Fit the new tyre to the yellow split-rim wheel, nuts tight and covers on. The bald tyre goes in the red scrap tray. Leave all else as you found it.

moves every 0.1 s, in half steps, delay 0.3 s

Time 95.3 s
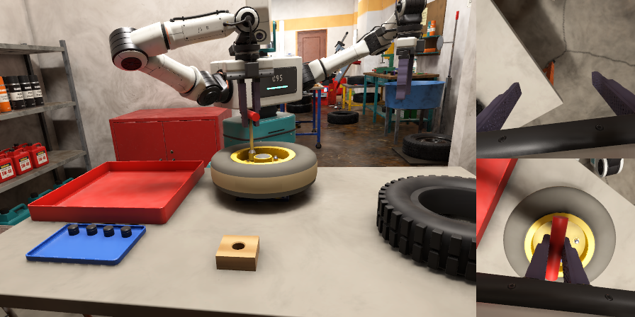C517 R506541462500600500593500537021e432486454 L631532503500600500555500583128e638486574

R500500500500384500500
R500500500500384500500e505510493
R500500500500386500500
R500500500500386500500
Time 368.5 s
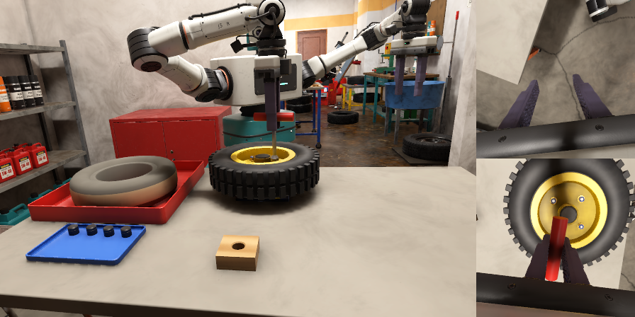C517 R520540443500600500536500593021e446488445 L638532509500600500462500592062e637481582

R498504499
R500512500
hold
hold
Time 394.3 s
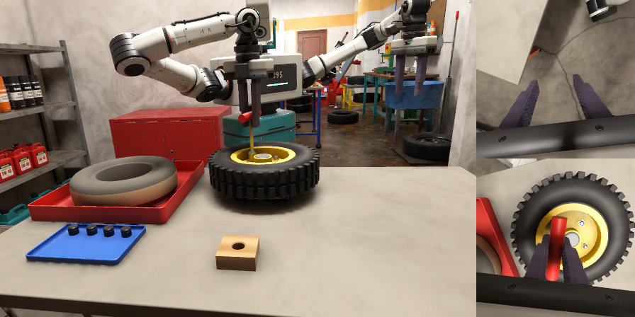C517 R506541462500600500586500449021e434490450 L638532509500600500462500592062e637481582

R500466500500432500500e506488502
R502470501500404500500e510494497
R504476500500392500500
R507482499499390502500
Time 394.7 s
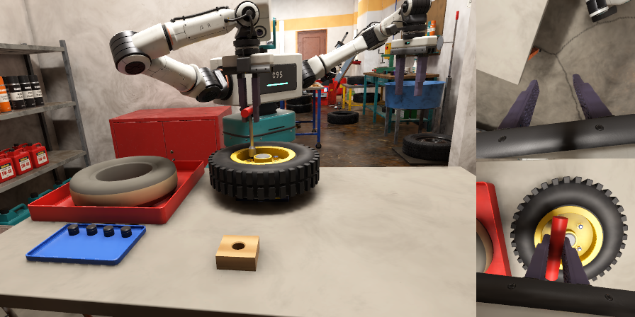C517 R506536462500600500598500482021e434488451 L638532509500600500462500592062e637481582

R512488498499388502500
R516492498500388500500e520502489
R519496497500390500500e519500490
R519500497500390500500e524504488
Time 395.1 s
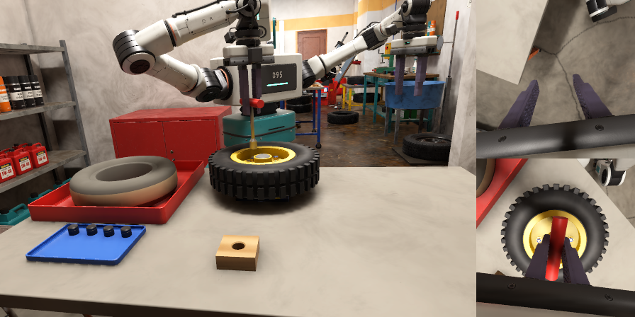C517 R507532461500600500585500553021e437489449 L638532509500600500462500592062e637481582

R519500495498390499500e522508488
R519498495498390499500e522508488
R519498497500390500500e524506488
R520500498500388500500e517496494
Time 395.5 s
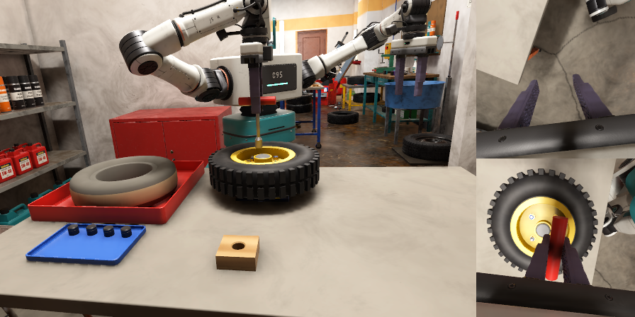C517 R511532461500600500515500599021e442489446 L638532509500600500462500592062e637481582

R520500498500388500500e515496495
R520498498498390499500e516492498
R519500497498390499500e514494497
R517502496500388500500e513492499
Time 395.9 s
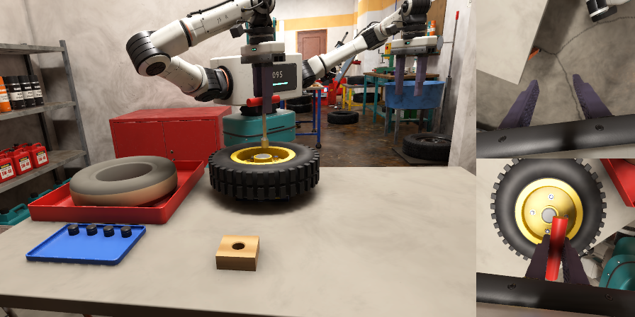C517 R516532460500600500427500569021e448490444 L638532509500600500462500592062e637481582

R516506498500388500500e512498498
R516508498500390500500e514508493
R512512498500390500500e513518490
R509518499500394500500e502506496
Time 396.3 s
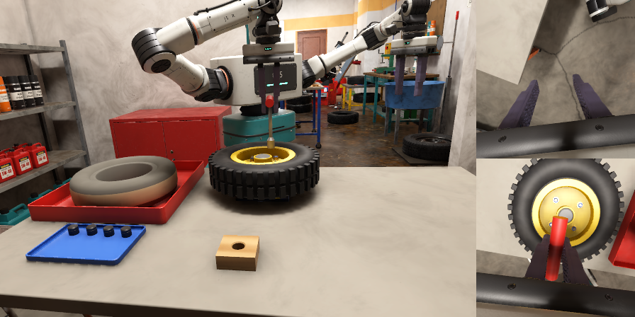C517 R520532459500600500401500490021e451489444 L638532509500600500462500592062e637481582

R505522498501416498500e498506499
R503522499501442498500e499512497
R500522500500470500500e497512497
R500518500e496506498
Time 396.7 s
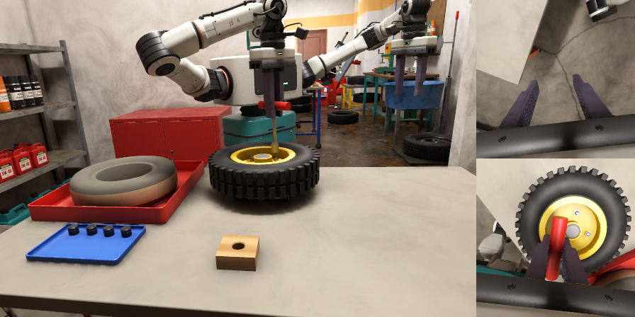C517 R522536459500600500431500428021e453490442 L638532508500600500462500592062e637481582

R499510502500498500500
hold
hold
R500498500500548500500
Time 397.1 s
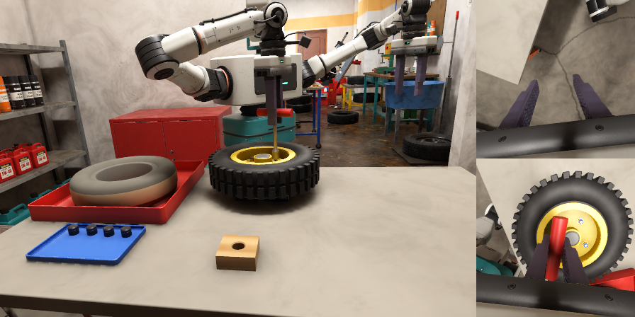C517 R522540459500600500446500416021e452493442 L638532509500600500462500592062e637481582

R500500500500596500500
R500500500500610500500e495484507
R500500500500610500500
R500498500500612500500e493482508
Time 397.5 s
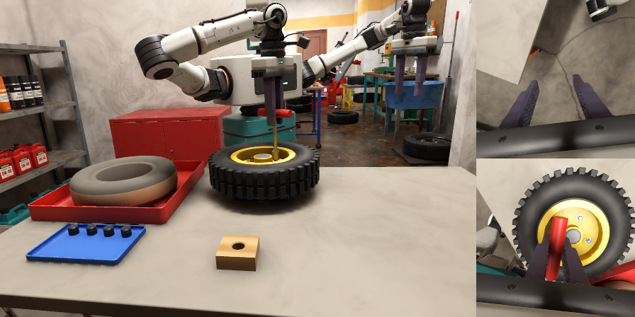C517 R522540459500600500420500440021e452492442 L638532509500600500462500592062e637481582

R500498500500612500500
R500498500500610500500
R500498500500610500500e494482509
R500498500500612500500
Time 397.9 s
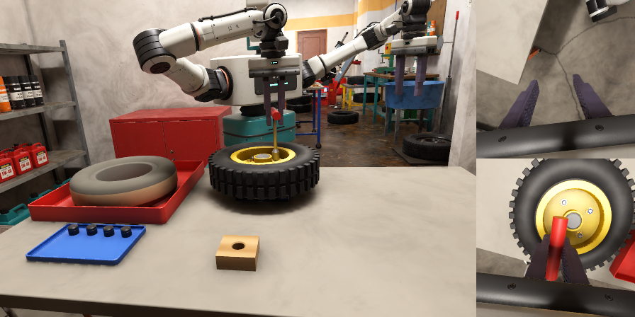C517 R522540459500600500401500511021e451489443 L638532509500600500462500592062e637481582

R500498500500612500500
R500498500500612500500e496480509
R500498500500612500500
R499498502500610500500
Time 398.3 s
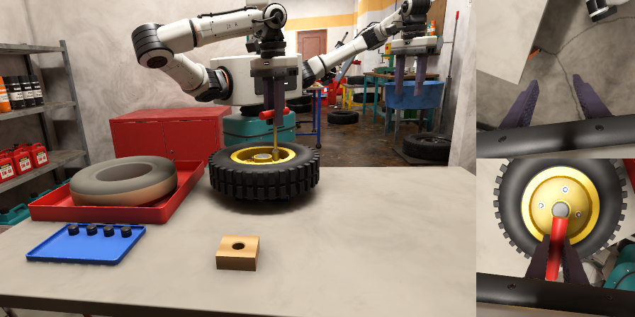C517 R522541459500600500443500582021e450486445 L638532509500600500462500592062e637481582

R499498502500610500500e497480512
R500500500500612500500
R500500500500612500500
R500500500500612500500e499478513
